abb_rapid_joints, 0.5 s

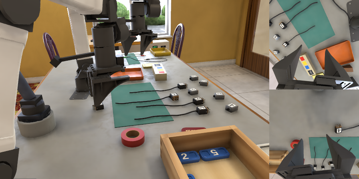R joints 65 23 84 74 91 44, 178 17 90, 1 -3 -100, -35 94 -3, 75. L joints -21 -2 103 83 78 37, 280 321 148, 1 -21 -98, -85 51 -12, 75. Camera 332 -541 342, -6 92 -38, 100 4 -5
T_ROB_R: MoveAbsJ [64.8,22.8,84.2,74.4,91.0,44.2], vmax, fine, tool0;
T_ROB_R: g_MoveTo 75.0;
T_ROB_L: MoveAbsJ [-21.2,-1.9,102.9,82.8,78.2,36.6], vmax, fine, tool0;
T_ROB_L: g_MoveTo 75.0;

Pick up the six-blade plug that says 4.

T_ROB_R: MoveAbsJ [69.5,33.0,73.8,74.4,91.0,48.5], vmax, fine, tool0;
T_ROB_L: MoveAbsJ [-37.2,16.5,88.7,81.4,73.4,37.0], vmax, fine, tool0;
